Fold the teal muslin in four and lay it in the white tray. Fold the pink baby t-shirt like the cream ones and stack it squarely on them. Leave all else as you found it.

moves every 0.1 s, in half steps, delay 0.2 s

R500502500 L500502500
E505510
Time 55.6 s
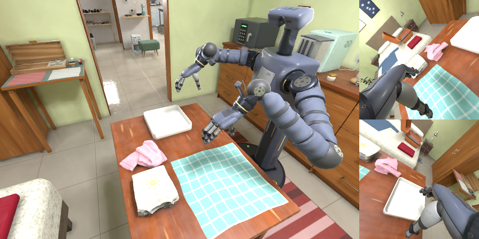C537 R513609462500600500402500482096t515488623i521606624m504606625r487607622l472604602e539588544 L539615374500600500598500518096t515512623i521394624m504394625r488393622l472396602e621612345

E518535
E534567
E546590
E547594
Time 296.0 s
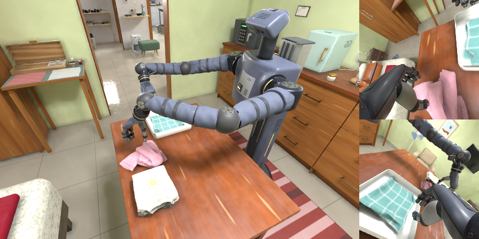C537 R461637470508598482540480411022t515528624i521565625m504565625r488566622l472568609e510610538 L452642399512597477586479453060t515491624i521416625m504416625r487415622l472413609e539593369

L500538502490518490500
L502542502489516492500
L502544500491514494500
L502542500493512496500
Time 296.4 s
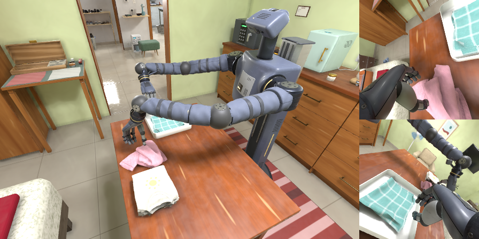C537 R461637470508598482540480411022t515528624i521565625m504565625r488566622l472568609e510610538 L452649398517593468576467444060t515491624i521416625m504416625r487415622l472413609e536595377

L500534498494508499500
L500520500496504499500
L500510500
hold
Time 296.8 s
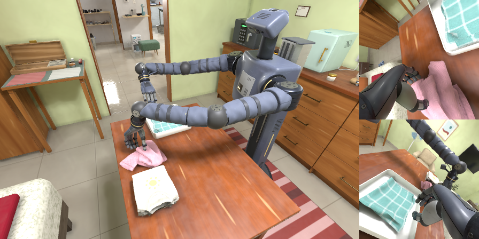C537 R461637470509598482540480411022t515528624i521565625m504565625r488566622l472568609e510610538 L452656398517591462570462440060t515491624i521416625m504416625r487415622l472413609e535599380

hold
L500500500t500497500i500502500m500502500r500501500l500501500
Lt500494500i500506500m500505500r500505500l500504500
L500498500l500504500
Lt500495500i500505500m500505500r500505500l500504500
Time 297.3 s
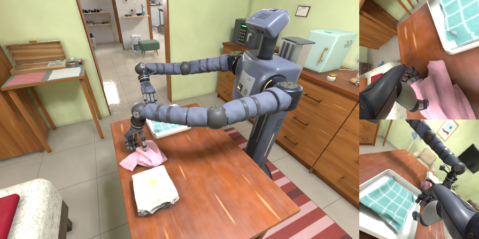C537 R461637470509598482540480411022t515528624i521565625m504565625r488566622l472568609e510610538 L452657398517591462570461440055t515489624i521419625m504418625r487417622l472415610e535599380

Lt500496500i500505500m500505500r500505500l500504500
Lt500496500i500505500m500505500r500505500l500504500
Lt500496500i500504500m500505500r500506500l500504500
Lt500497500i500504500m500505500r500506500l500504500
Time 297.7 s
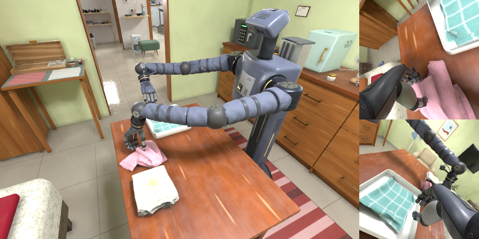C537 R461637470509598482540480411022t515528624i521565625m504565625r488566622l472568609e510610538 L452656398517591462570461440043t515483624i521425625m504424625r487423622l472421610e535599380

Lt500496500i500504500m500505500r500506500l500504500
Li500504500m500505500r500506500l500504500
Lt500496500i500504500m500505500r500506500l500504500
Lt500496500i500504500m500505500r500506500l500504500
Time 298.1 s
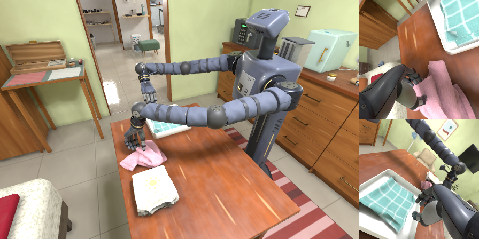C537 R461637470509598482540480411022t515528624i521565625m504565625r488566622l472568609e510610538 L452656398517591462570461440033t515479624i521430625m504430625r487431622l472426609e535599380

Lt500496500i500504500m500505500r500506500l500505500
Lt500496500i500504500m500505500r500506500l500505500
Lt500496500i500504500m500505500r500506499l500505500
Lt500496500i500504500m500505500r500506499l500506500
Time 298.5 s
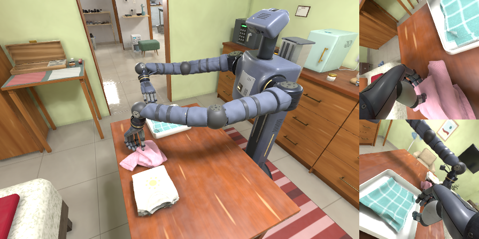C537 R461637470509598482540480411022t515528624i521565625m504565625r488566622l472568609e510610538 L452656398517591462570461440024t515474624i521435625m504437625r487439622l472431610e535599380

Lt500496500i500504500m500505500r500506500l500506500
Lt500496500i500504500m500505500l500506500
Lt500495500i500504500m500505500r500505500l500506500
Lt500495500i500505500m500505500r500506500l500506500
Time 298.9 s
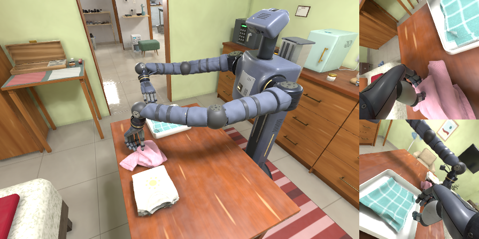C537 R461637470509598482540480411022t515528624i521565625m504565625r488566622l472568609e510610538 L452656398517591462570461440014t515470624i521440625m504443625r487446622l472439610e535599380

Lt500495500i500505500m500505500r500506500l501506500
Lt500495500i500505500m500506500l501506500
Lt500495500i500505500m500506500l500506500
Lt500494500i500506500l500505499
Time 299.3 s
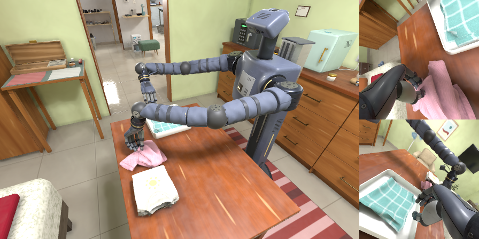C537 R461637470509598482540480411022t515528624i521565625m504565625r488566622l472568609e510610538 L452656398517591462570461440003t515465625i521445626m504449626r487452622l473446610e535599380

Lt500493500i500507499
Lt500492499
Lm500503499
Lt501480493i498511496m500506497
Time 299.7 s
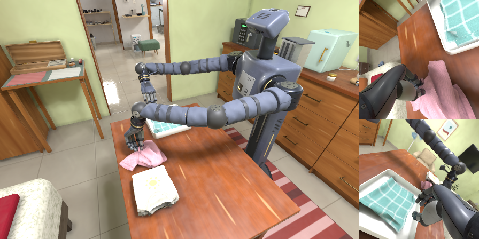C537 R461637470509598482540480411022t515528624i521565625m504565625r488566622l472568609e510610538 L452656398517591462570461440000t515463626i522449626m504452626r487453622l473451609e535599380

Lt503468485i497519492m501509495
Lt505460478i497523489m502511493
Li497523489
Lt505462479
hold
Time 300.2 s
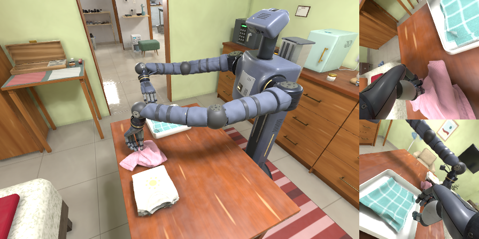C537 R461637470509598482540480411022t515528624i521565625m504565625r488566622l472568609e510610538 L452656398517591462570461440000t515459625i522448626m503455625r487453622l473451609e535599380

L500500500
L502492500502500500500e499482494
L502482498504500501500
L505470497507496504500
L504464499509492506500
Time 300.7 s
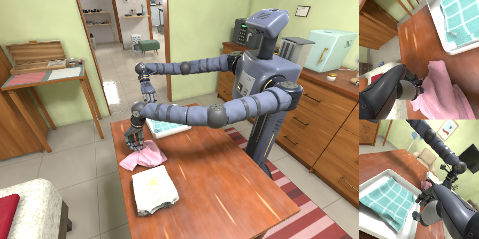C537 R461637470509598482540480411022t515528624i521565625m504565625r488566622l472568609e510610538 L452654398517591463570462440000t515459625i522448626m503455625r487453622l473451609e535597379

L505458497511488506500
L505456497513488507500
L504454499513488507500
L504456499513486507500
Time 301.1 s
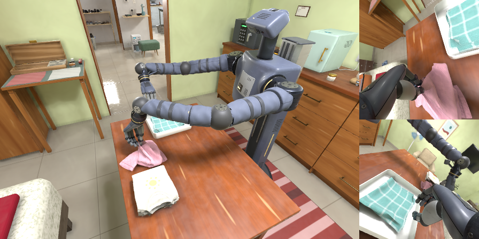C537 R461637470509598482540480411022t515528624i521565625m504565625r488566622l472568609e510610538 L453645398515595471576471443000t515459624i522448626m503455625r487453622l473451609e538593372

L507456497512486509500
L509456498512486509500
L508456500512488509500
L508458500511488508500
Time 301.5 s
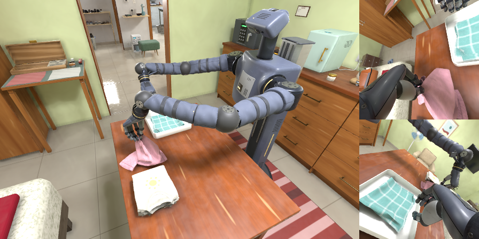C537 R461637470509598482540480411022t515528624i521565625m504565625r488566622l472568609e510610538 L454636398511598481583481448000t515459624i522448626m503455625r487453622l473451609e542591365

L510458500511486508500e520476472
L514458501510486510500
L516458501510486510500
L516458501512486509500
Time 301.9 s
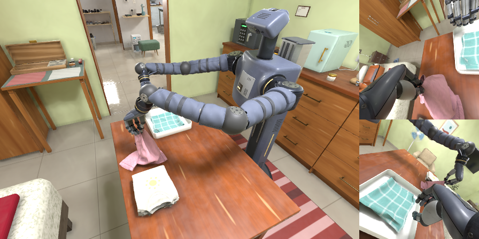C537 R461637470509598482540480411022t515528624i521565625m504565625r488566622l472568609e510610538 L456626399505599490589490456000t515458624i522448626m503455625r487453622l473451609e546587359

L516458501512486509500
L518462502511488508500
L516466501509490508500
L514474503507492506500
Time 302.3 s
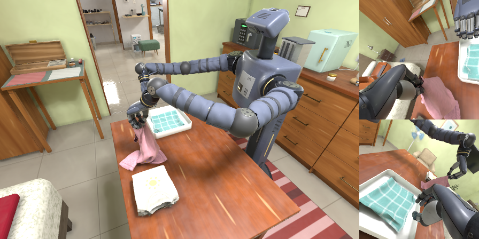C537 R461637470509598482540480411022t515528624i521565625m504565625r488566622l472568609e510610538 L460617399499600498593500464000t515458624i522448626m503455625r487453622l473451609e551585353

L510482502505494503500
L506490501504496503500
hold
hold
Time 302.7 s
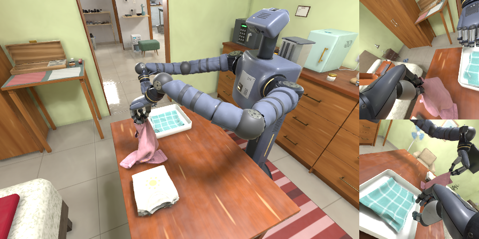C537 R461637470509598482540480411022t515528624i521565625m504565625r488566622l472568609e510610538 L462612400496600502595505469000t515458624i522448626m503455625r487453622l473451609e554584350

hold
hold
hold
hold
hold
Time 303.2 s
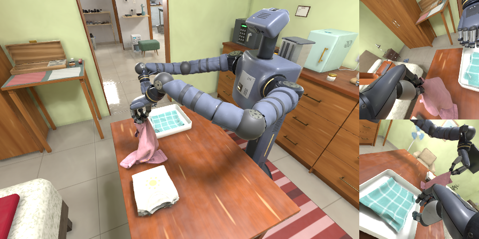C537 R461637470509598482540480411022t515528624i521565625m504565625r488566622l472568609e510610538 L462612400495600502595505469000t515458624i522448626m503455625r487453622l473451609e554584350

hold
L502490500500498502500
L502478500501496504500
L502462500501496506500e507476497
L504454499502494509500e509472496
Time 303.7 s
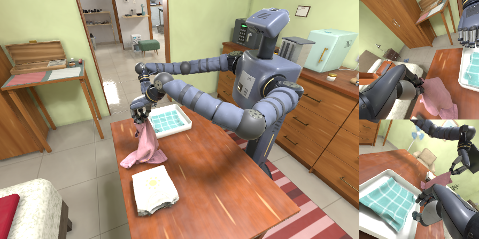C537 R461637470509598482540480411022t515528624i521565625m504565625r488566622l472568609e510610538 L462611400494600502595506470000t515458624i522448626m503455625r487453622l473451609e554583350

L506446499502492511500e511472494
L510442500502492511500e511470496
L510438502502492511500
L512442502504492511500
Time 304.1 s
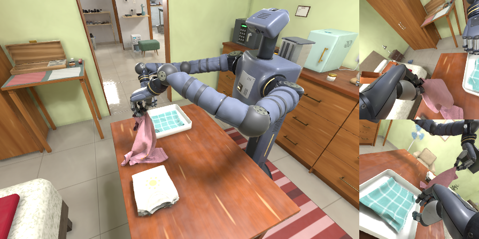C537 R461637470509598482540480411022t515528624i521565625m504565625r488566622l472568609e510610538 L462600400488599503596513475000t515458624i522448626m503455625r487453622l473451609e556578349

L514442501504492511500
L516440499502492511500
L522440501502492511500
L528438502502494511500
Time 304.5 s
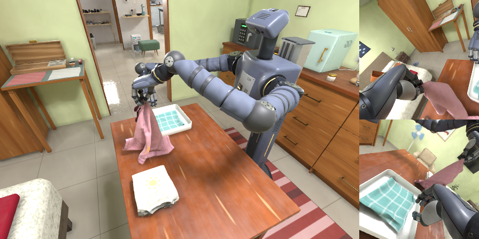C537 R461637470509598482540480411022t515528624i521565625m504565625r488566622l472568609e510610538 L465587400480598504596521481000t515458624i522448626m503455625r487453622l473451609e559574348

L533440501502494511500
L537444500502492511500e522470490
L541454500502492511500e527472487
L543464501502492511500
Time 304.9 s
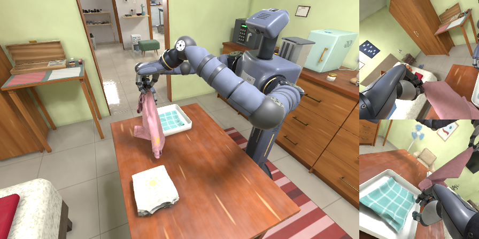C537 R461637470509598482540480411022t515528624i521565625m504565625r488566622l472568609e510610538 L470574400471596504595529486000t515458624i522448626m503455624r487453622l473451609e563569346

L545472501500494508500
L547478502501494506500
L553482503501494506500
L556484504501492506500
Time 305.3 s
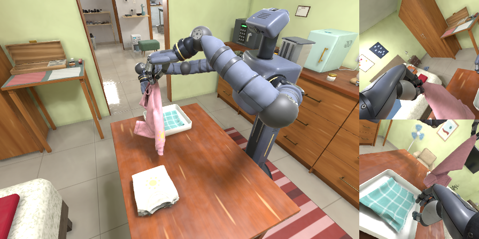C537 R461637470509598482540480411022t515528624i521565625m504565625r488566622l472568609e510610538 L479566400464593503593536491000t515458624i522448626m503455624r487453622l473451609e569566342

L563486503501494506500
L567490504501494504500
L563494503501494504500e533486489
L553496503499496504500
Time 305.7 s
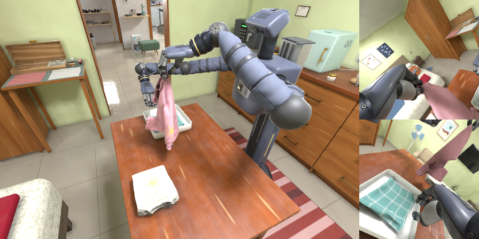C537 R461637470509598482540480411022t515528624i521565625m504565625r488566622l472568609e510610538 L492562401459591501591541496000t515458624i522448626m503455624r487453622l473451609e575566339

L540500502500496502500
L526500501
L514502501
L504502501500500500500
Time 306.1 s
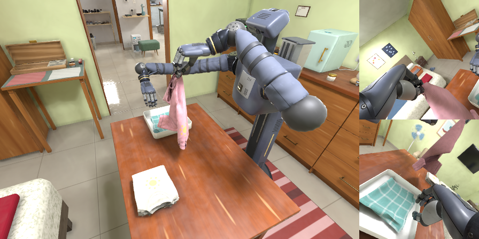C537 R462637470509598482540480411022t515528624i521565625m504565625r488566622l472568609e510610538 L502561402457590500590543499000t515458624i522448626m503455624r487453622l473451609e580564337

hold
hold
hold
hold
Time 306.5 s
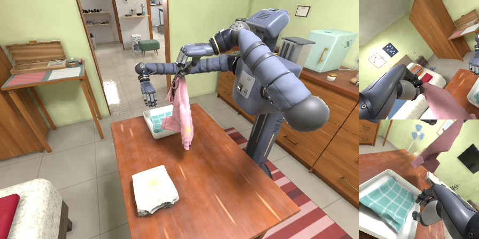C537 R461637470509598482540480411022t515528624i521565625m504565625r488566622l472568609e510610538 L503561402457590500590543500000t515458624i522448626m503455624r487453622l473451609e581564337

hold
hold
hold
hold
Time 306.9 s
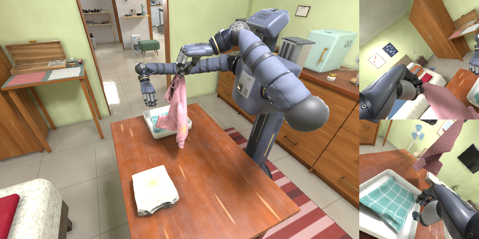C537 R461637470509598482540480411022t515528624i521565625m504565625r488566622l472568609e510610538 L503561402457590500590543499000t515458624i522448626m503455624r487453622l473451609e581564337

hold
hold
hold
L500502500500500502500
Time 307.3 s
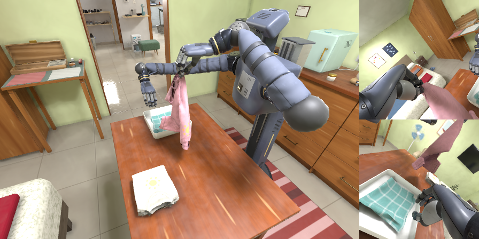C537 R461637470509598482540480411022t515528624i521565625m504565625r488566622l472568609e510610538 L503561402457590500590543499000t515458624i522448626m503455624r487453622l473451609e580564337

hold
hold
L502502500
hold
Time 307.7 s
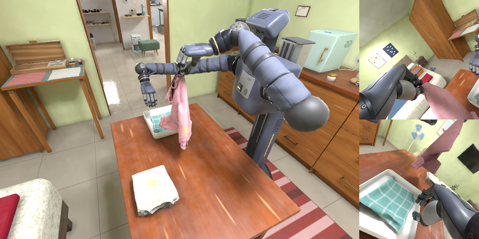C537 R461637470509598482540480411022t515528624i521565625m504565625r488566622l472568609e510610538 L503561402456590500590544499000t515458624i522448626m503455624r487453622l473451609e581565337

hold
hold
hold
hold
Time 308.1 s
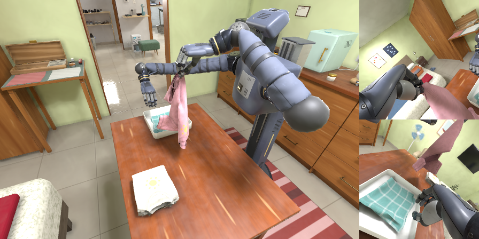C537 R461637470509598482540480411022t515528624i521565625m504565625r488566622l472568609e510610538 L503561402456590500590544499000t515458624i522448626m503455624r487453622l473451609e581565337

hold
hold
hold
hold
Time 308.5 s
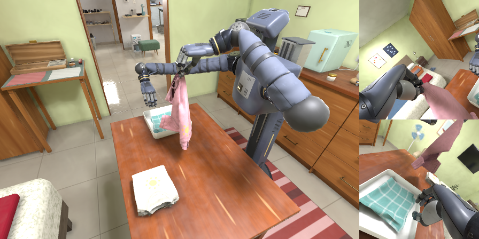C537 R461637470509598482540480411022t515528624i521565625m504565625r488566622l472568609e510610538 L503561402456590500590544499000t515458624i522448626m503455624r487453622l473451609e581565337

hold
hold
hold
hold
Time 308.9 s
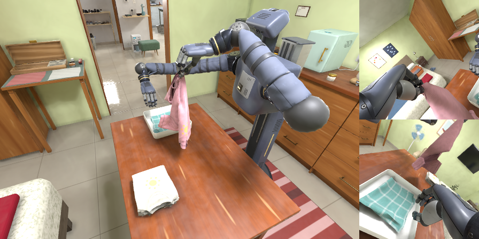C537 R461637470509598482540480411022t515528624i521565625m504565625r488566622l472568609e510610538 L503561402456590500590544499000t515458624i522448626m503455624r487453622l473451609e581565337

hold
hold
hold
hold
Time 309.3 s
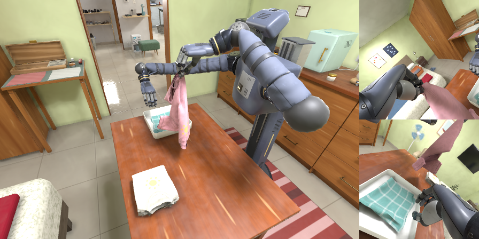C537 R461637470509598482540480411022t515528624i521565625m504565625r488566622l472568609e510610538 L503561402456590500590544499000t515458624i522448626m503455624r487453622l473451609e581565337

hold
hold
hold
hold
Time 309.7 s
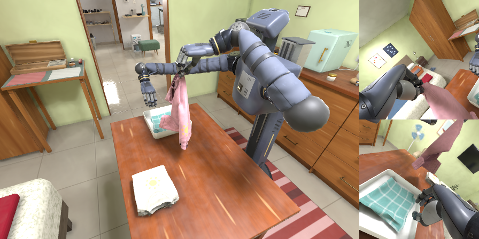C537 R461637470509598482540480411022t515528624i521565625m504565625r488566622l472568609e510610538 L503561402456590500590544499000t515458624i522448626m503455624r487453622l473451609e581565337

hold
hold
hold
hold
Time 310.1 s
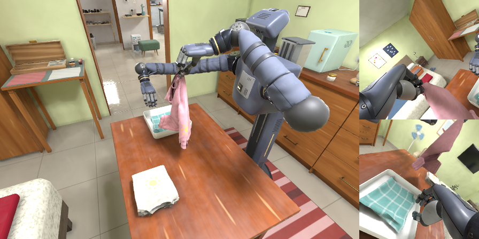C537 R461637470509598482540480411022t515528624i521565625m504565625r488566622l472568609e510610538 L503561402456590500590544499000t515458624i522448626m503455624r487453622l473451609e581565337

hold
hold
hold
hold
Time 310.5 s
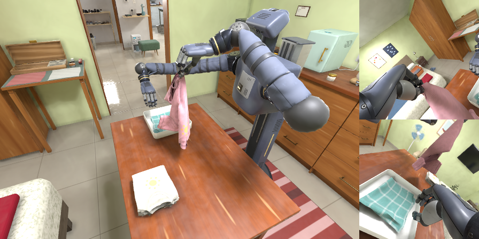C537 R461637470509598482540480411022t515528624i521565625m504565625r488566622l472568609e510610538 L503561402456590500590544499000t515458624i522448626m503455624r487453622l473451609e581565337

hold
hold
hold
hold
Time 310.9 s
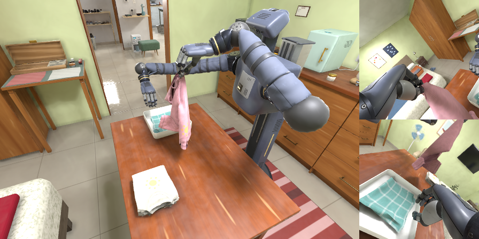C537 R461637470509598482540480411022t515528624i521565625m504565625r488566622l472568609e510610538 L503561402456590500590544499000t515458624i522448626m503455624r487453622l473451609e581565337

hold
hold
hold
hold
